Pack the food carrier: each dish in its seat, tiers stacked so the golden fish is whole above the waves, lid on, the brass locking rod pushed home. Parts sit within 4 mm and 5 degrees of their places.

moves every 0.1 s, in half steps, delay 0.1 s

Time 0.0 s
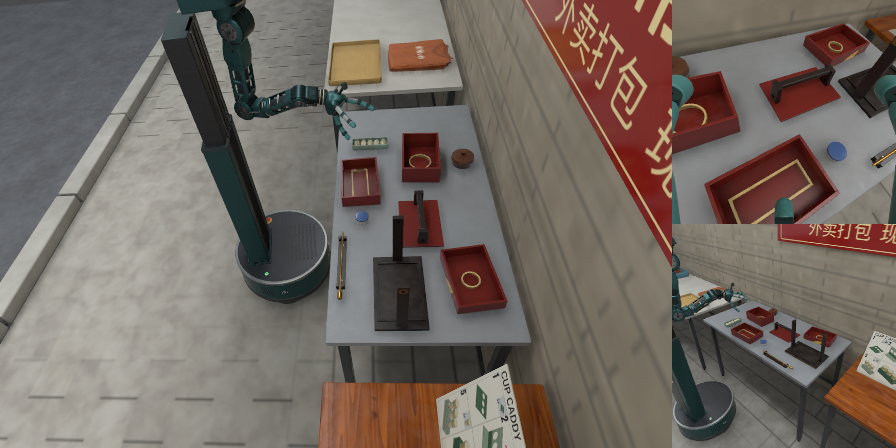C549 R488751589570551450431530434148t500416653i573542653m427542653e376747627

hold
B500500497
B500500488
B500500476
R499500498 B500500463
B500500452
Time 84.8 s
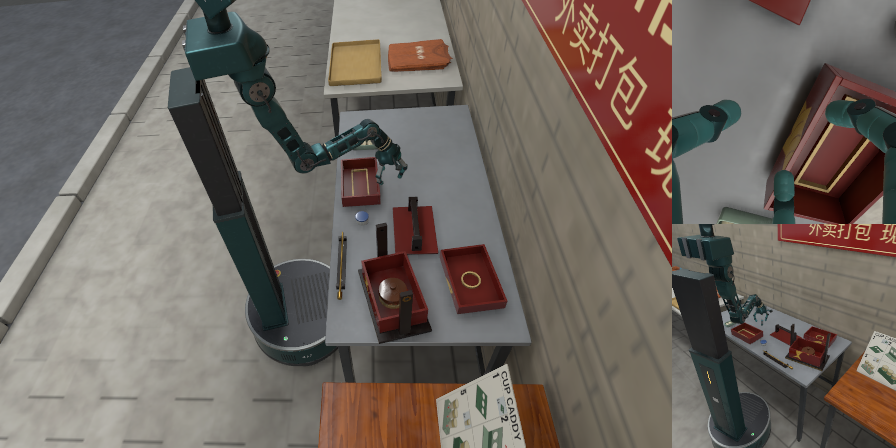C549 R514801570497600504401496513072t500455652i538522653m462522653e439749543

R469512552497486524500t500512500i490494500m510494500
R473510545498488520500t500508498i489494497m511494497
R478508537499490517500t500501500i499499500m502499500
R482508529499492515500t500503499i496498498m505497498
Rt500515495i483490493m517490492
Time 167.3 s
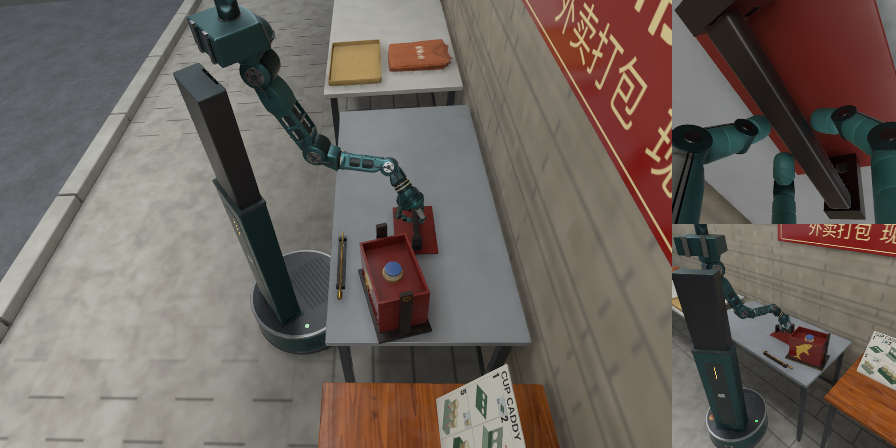C549 R540811518531595499456515588034t500480652i528516652m480512652e451745547

Rt500504500m503498500
Rt500504500m503498500
Rt500504500m503498500
Rt500504500m503498500
Rt500504500m503498500
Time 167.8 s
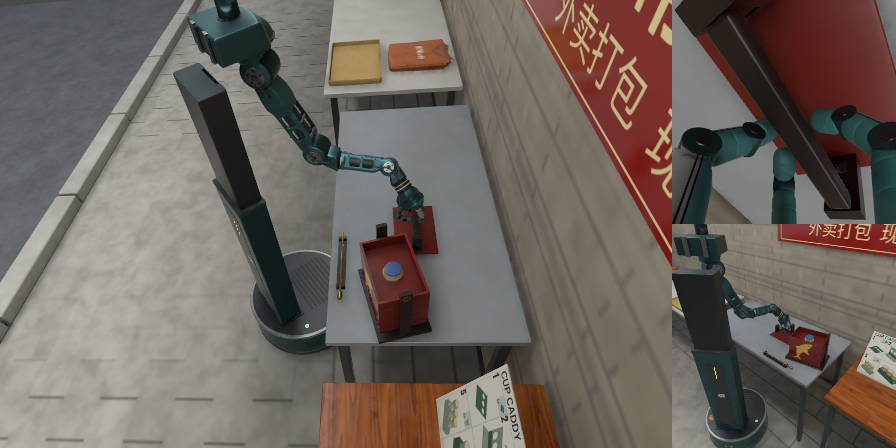C549 R540811518531595499456515588027t500485652i528516652m484509652e451745547

Rt500505500m503498500
R500502500t500505500m504498500
Rt500506499
Rt500506499m504498500
Rm504498500
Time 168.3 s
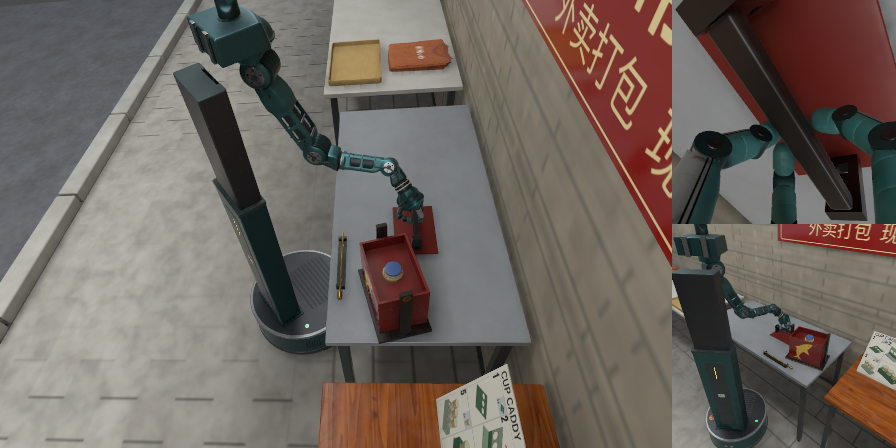C549 R541811518531595499456515588021t500490653i529517652m488507652e452745547

Rm504498500
Rm504498500
Rm505497500
Rt500508496i491495497m508495495
Rt500520487i475486488m523487481
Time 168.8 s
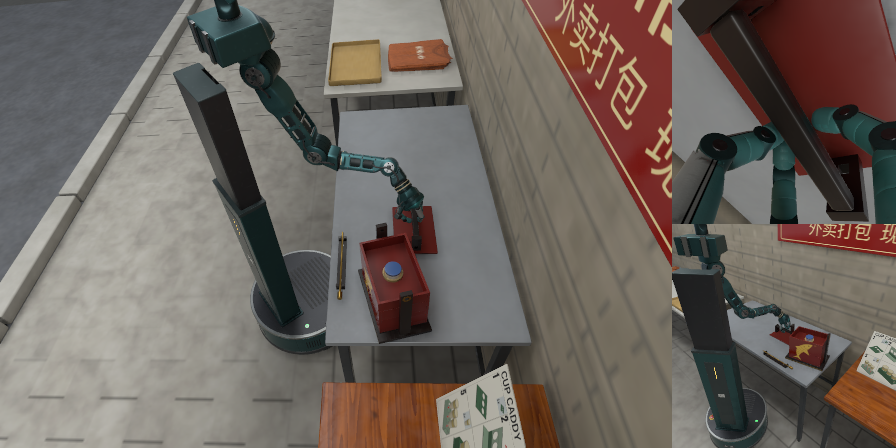C549 R540811518531595499456515588017t500492653i529517652m492504653e452745547

Rt500531477i462478476m534480465
Rt500527481i467481481m530483472
Rt500524484i471483484m527485477
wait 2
R500496500
R500492500
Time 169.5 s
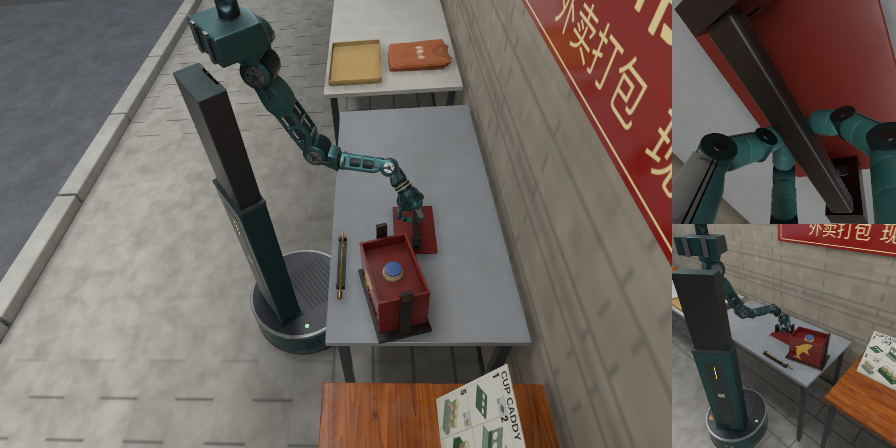C549 R540812518531595499456515588012t500495652i527515651m495503651e452745547

R498474500
R498454500
R500432496500504502500
R501414492500510502500t500526482i467481481m530483473
R503402484500516504500t500529478i464479477m533481468
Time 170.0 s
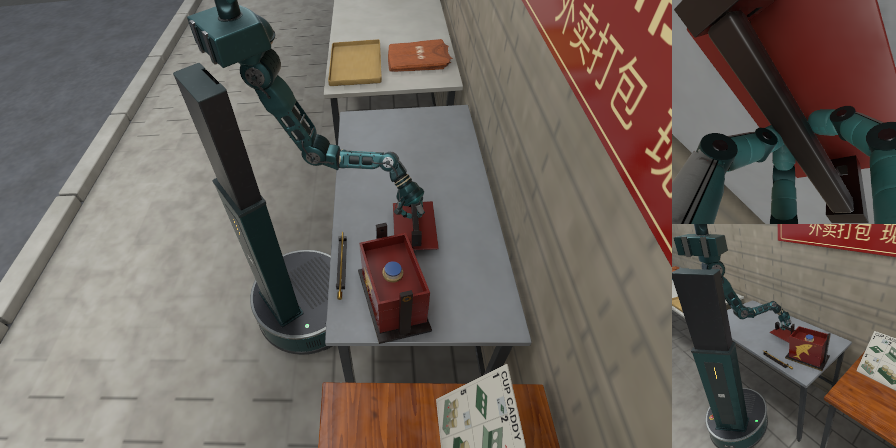C549 R540803517531595499457515589012t500495652i527515651m495503651e450746548

R504400478502520506500t500532475i461477473m535480463
R506398474502520504500
R506398470502520504500
R504398468502520504500
R504398466502522504500
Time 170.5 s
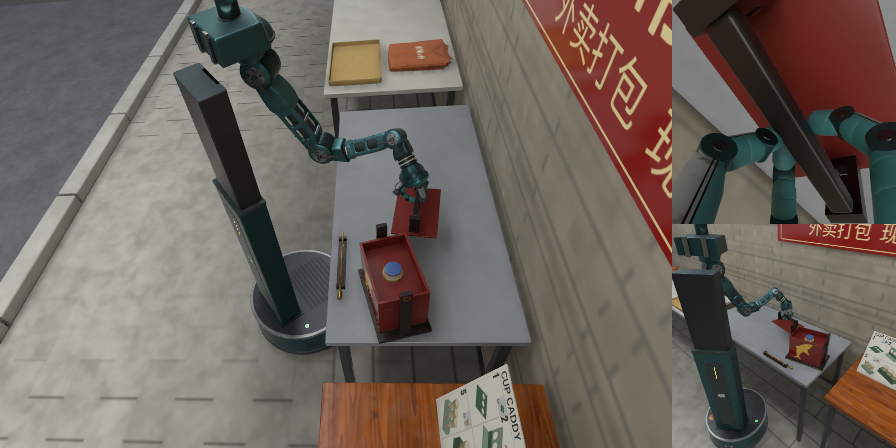C549 R541777512527596494472514595011t500495652i526515651m495503651e458742545

R504398466502522504500t500531476
R504400466502520504500
R502406468502518504500
R498414470502516504500
R494424474502514502500
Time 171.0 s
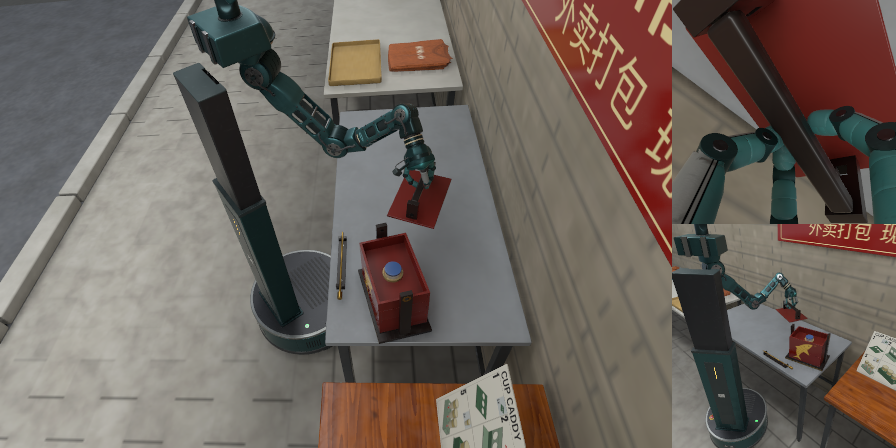C549 R542754503524597492488511599011t500495652i526515651m495503651e472731540

R492432475500512500500
R492442477500510500500
R491456481500508500500
R495474490
hold
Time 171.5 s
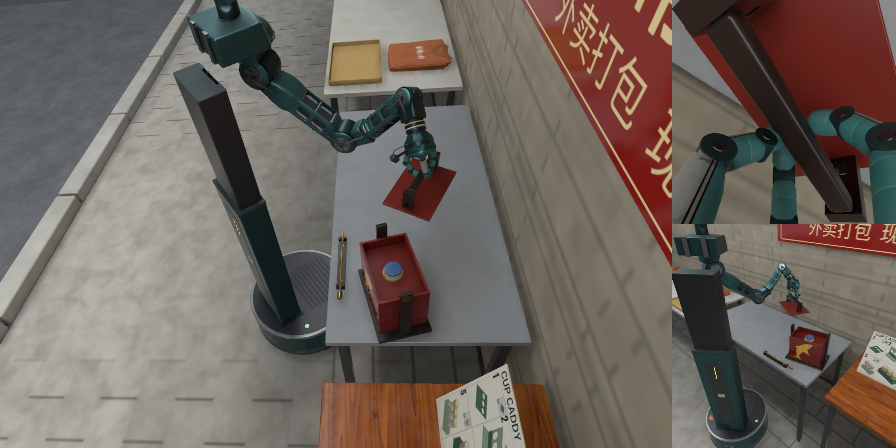C549 R540735496522597490500511599011t500495652i526515651m495503651e479723535

hold
hold
R498498500
hold
B500500502
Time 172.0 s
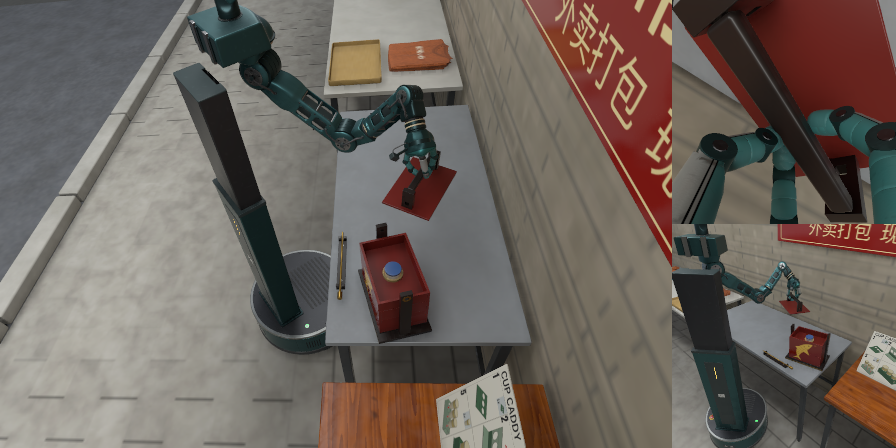C549 R540734496522597490500511599011t500495652i526515651m495503651e479722535

B500500510
B500500522
R500496504 B500500534
R499496506 B500500544
B500500553
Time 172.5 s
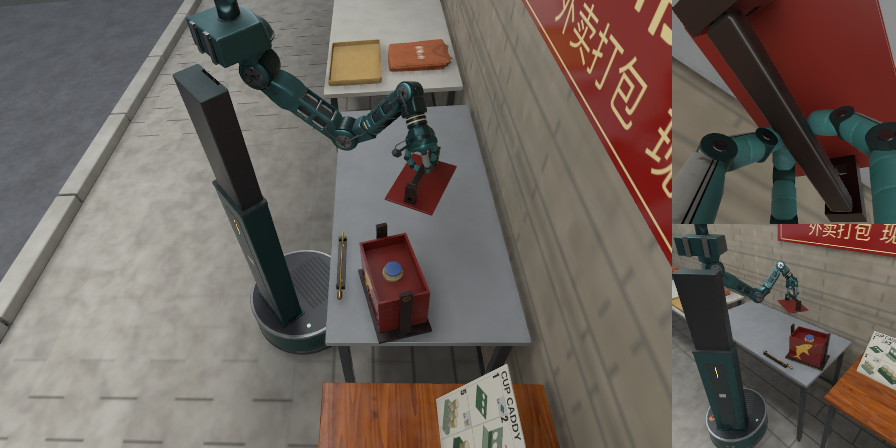C549 R543734503522597491495510599011t500495652i526515651m495503651e480722539

B500500561
R500498502 B500500568
B501500573
R497496501 B501500577
R497496501 B501500580
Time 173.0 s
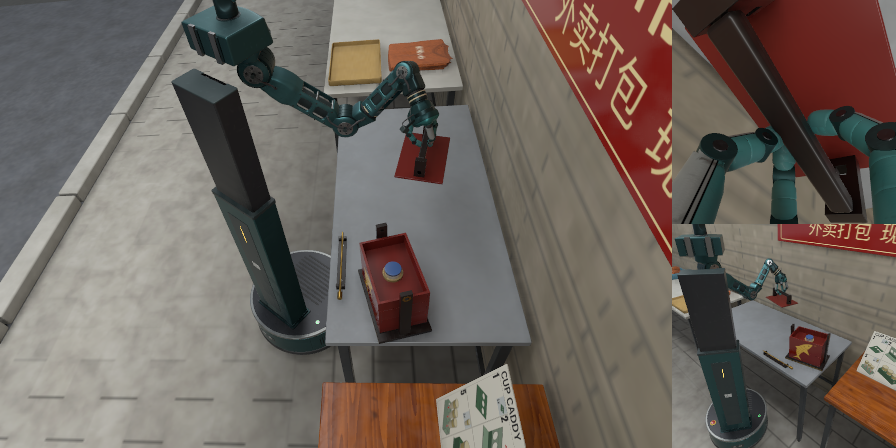C549 R548734533524597496474511596011t500495652i526515651m495503651e478722558

B501500581
B501500579
B501500577
B501500572
B501500565
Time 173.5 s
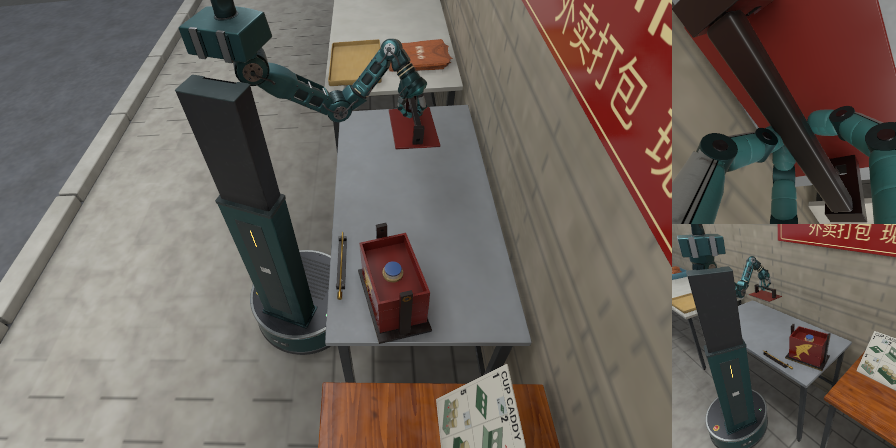C549 R543734581524597503445511583011t500495652i526515651m495503651e471722580

B501500558
B501500549
B501499540
B501499529
R500496497 B501499518
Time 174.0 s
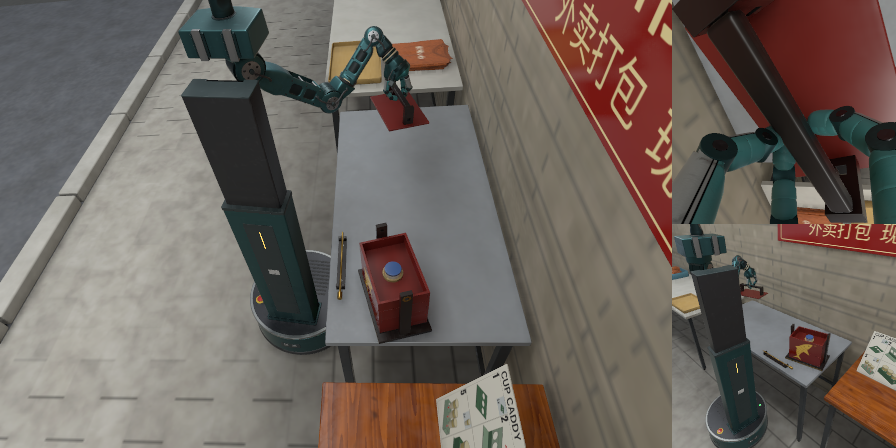C549 R532734609523597508430511570011t500495652i526515651m495503651e462722593

R501498494 B500499507
R502498496 B494499501
B484499498
B472500495
B461500490
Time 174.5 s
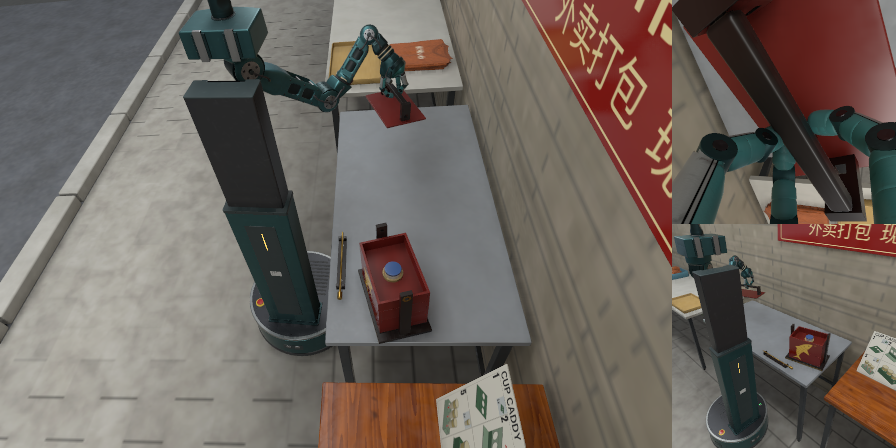C549 R530735614522597509426511567011t500495652i526515651m495503651e459722593

Rm535480464 B452501490
B445501490
B439501491
B435502493
B432502493
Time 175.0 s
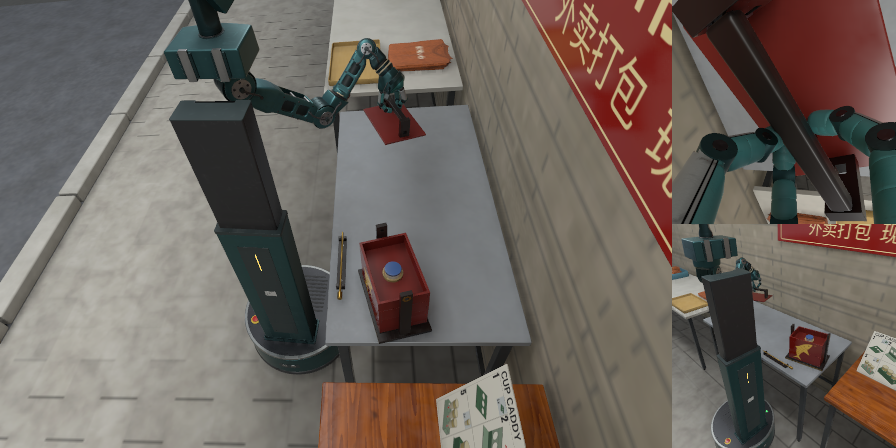C549 R526734589522597509427511567011t500495652i526515651m495503651e456722567

B433502496
B435502498
B439502498
B445502499
B453502501
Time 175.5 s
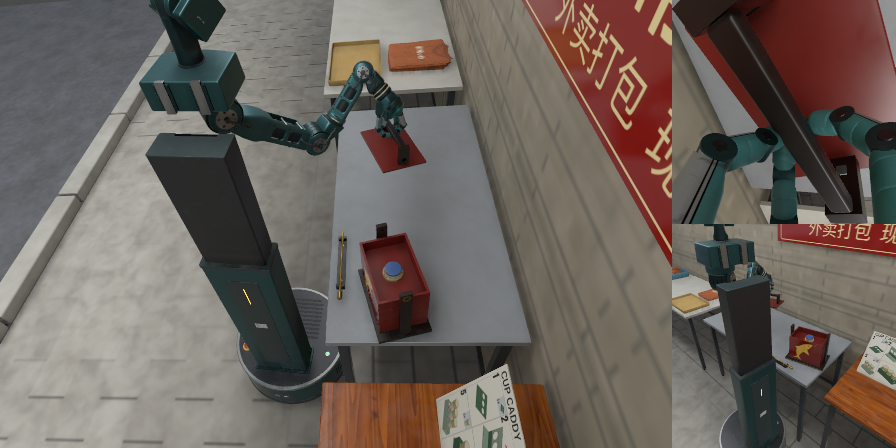C549 R522734548522597509427511568011t500495652i526515651m495503651e452722531

B462502502
B473501504
B484501504
hold
B499501501
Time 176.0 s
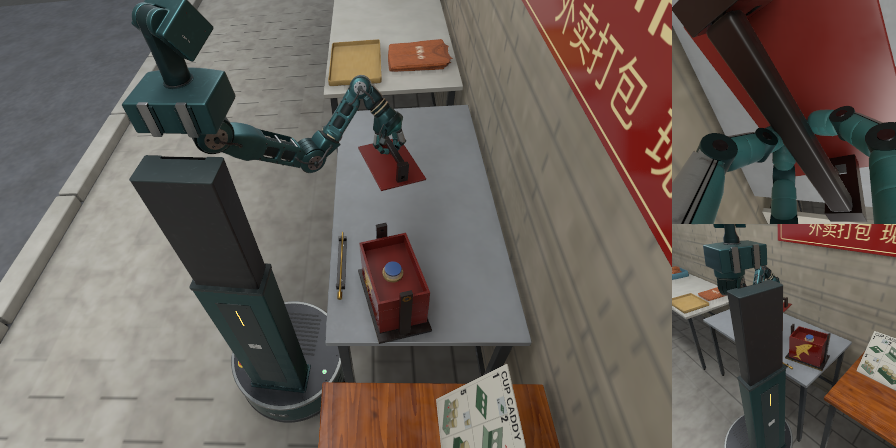C549 R519734530522597509427510568011t500495652i526515651m495503651e449722513

B499501500
B498501500
B497501500
B495501500
B494501500
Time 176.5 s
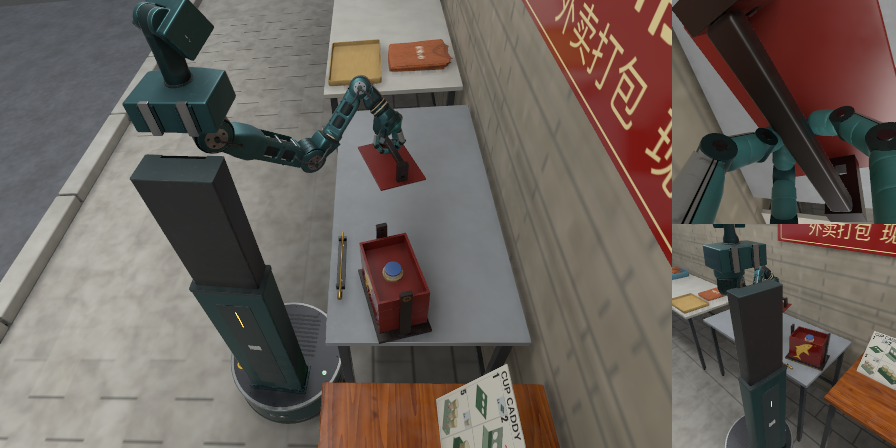C549 R519734531522597509427511568011t500495652i526515651m495503651e449722512

B494501500
B494501501
B493501501
B492501501
R497496497 B491501501
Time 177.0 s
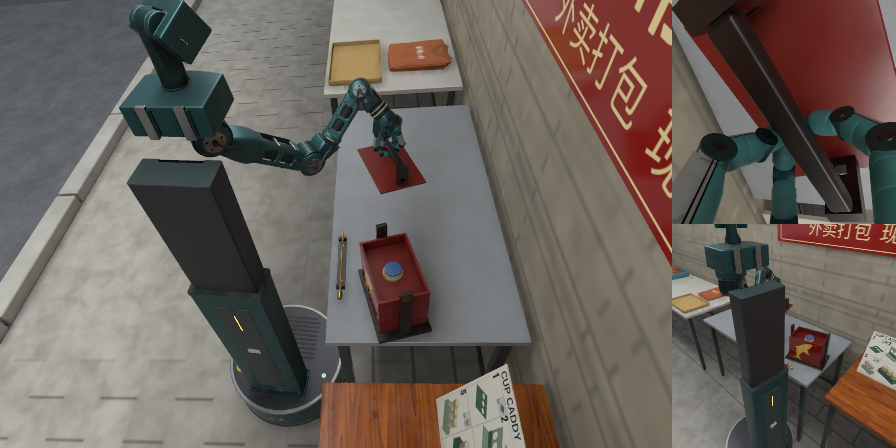C549 R519734527522597509427511568011t500495652i526515651m495503651e449722509

B490501501
B490501501
B490501502
B490501502
B489501501
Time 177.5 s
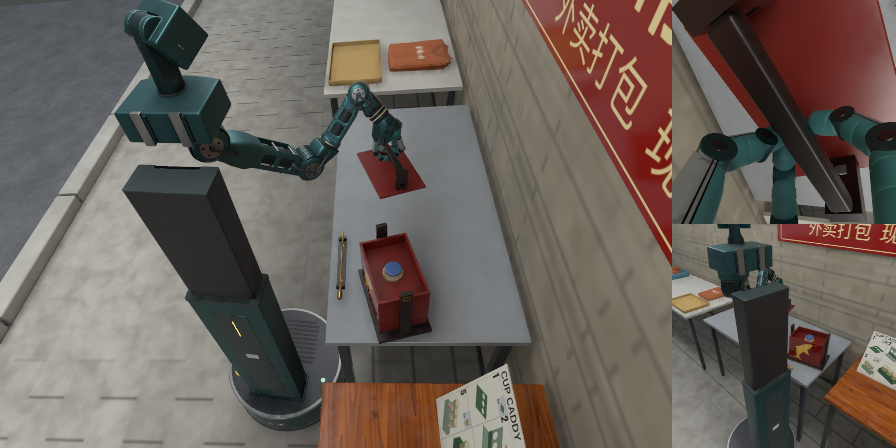C549 R518734521522597509427511568011t500495652i526515651m495503651e448722504

B489501501
B489501502
B489501502
B489501502
B489501502
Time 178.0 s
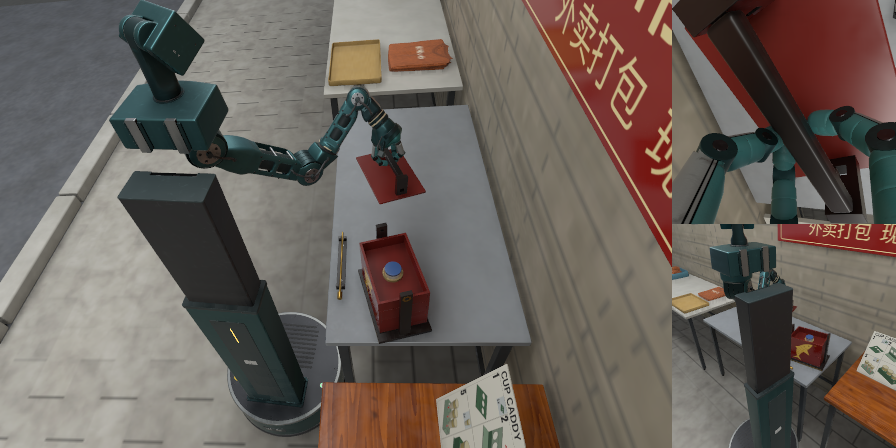C549 R517734515522597509427511568011t500495652i526515651m495503651e447722498

B490501502
B490501502
B490501502
B491501503
B492501503
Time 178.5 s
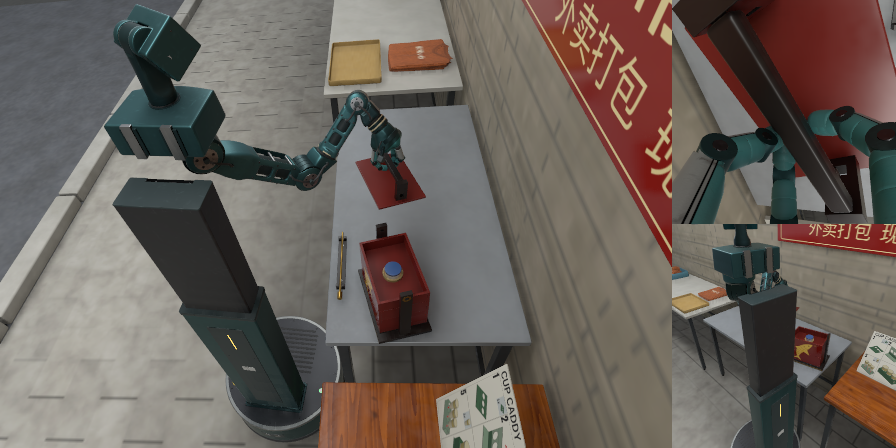C549 R516734510522597509427511568011t500495652i526515651m495503651e446722492

B492501502
B493501501
B494501501
B494501501
B495501500
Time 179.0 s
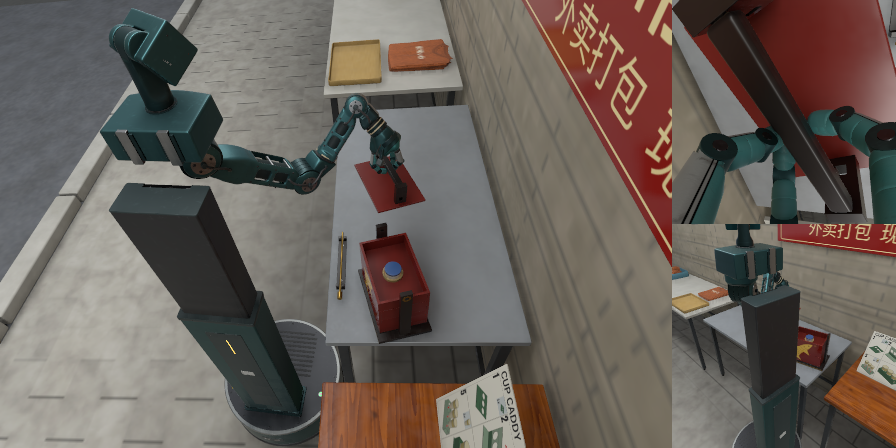C549 R516734507522597509427511568011t500495652i526515651m495503651e446722489

B496501500
B497501500
hold
hold
hold
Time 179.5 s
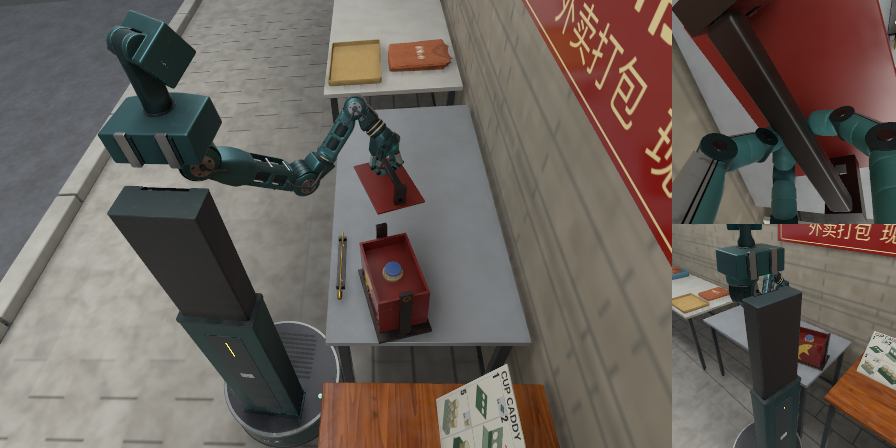C549 R515734505522597509427511567011t500495652i526515651m495503651e445722487

hold
B500500500
hold
hold
hold
hold
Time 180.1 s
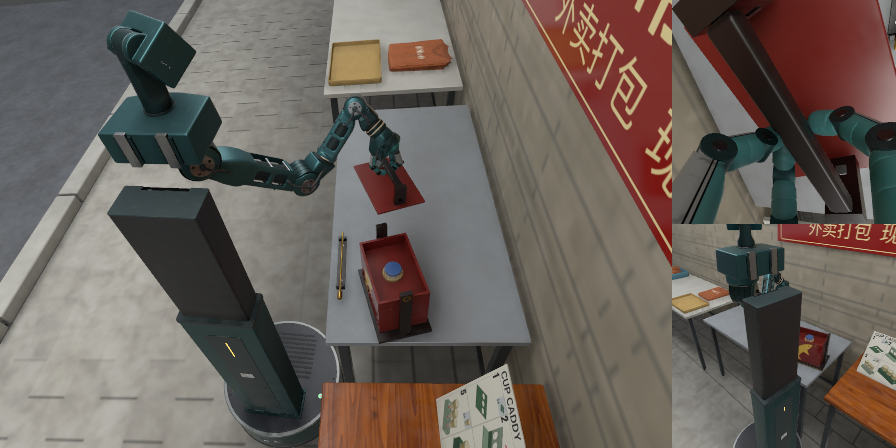C549 R515734505522597509427511567011t500495652i526515651m495503651e445722487

hold
Rm534480464
Rt500530476
Rm533481464
Rt500529475
Rm532481464
Rt500527476m532482465
Rm531482466
Rt500526478m530483467
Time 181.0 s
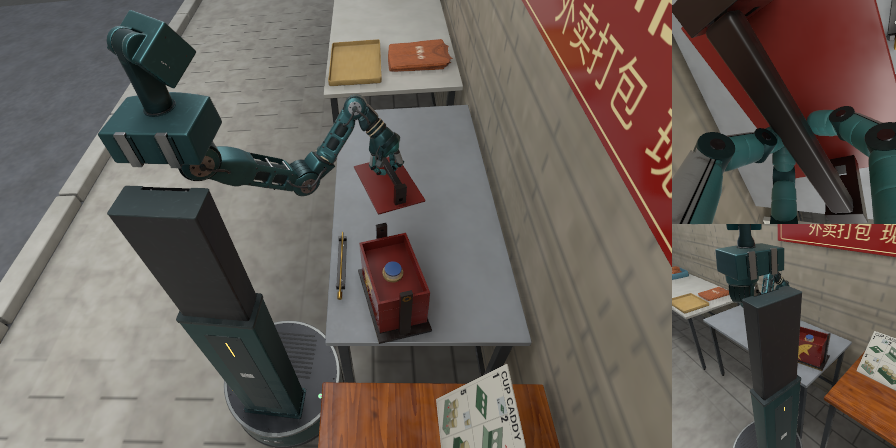C549 R515734505522597509427511567011t500495650i526515651m495503650e445722487

Rt500525478i462478474
Ri476486482m529483468
R499498486500500497500t500525479i484491489m530483469
R500502464503502495500t500526480m531482469
R498506440504502492500t500527481
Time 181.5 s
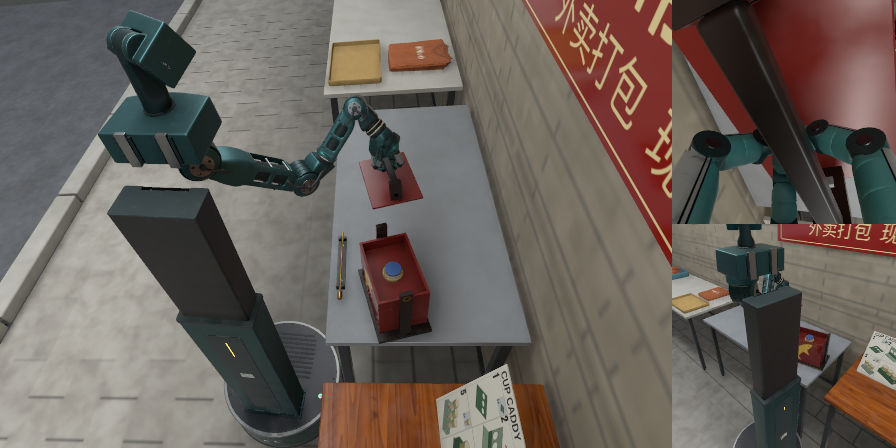C549 R515734504523597509427511567000t500495648i507504643m495503648e445723486

R498504440502502493500m532482469
R497500467t500528480
Rt500525483i488493491m529483474
Rt500520488i494497496m524486482
R500500503500500500500t500515493i501501501m518490489
